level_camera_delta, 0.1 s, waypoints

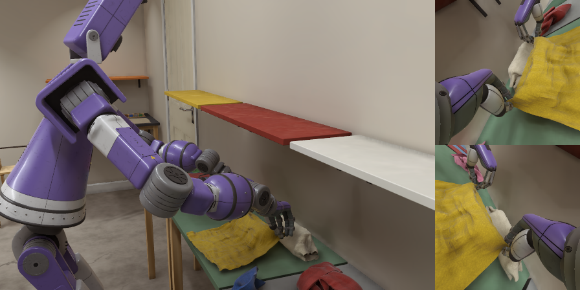R 183 540 1187, 29 95 10, 48 -23 84, 0, tips 16 40 123, 22 54 125, 4 53 124, -12 50 122. L 101 545 1412, 28 95 10, -90 23 38, 0, tips 16 -41 122, 21 -56 124, 4 -56 125, -13 -53 122. Base. Camera 605, 0 22 98, 100 2 0

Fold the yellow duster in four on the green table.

R501499500500500499500t500505499i499495498m500500500r500501500 L501498500500500499501t500497499i500502499m500501500r500499500 B500500500
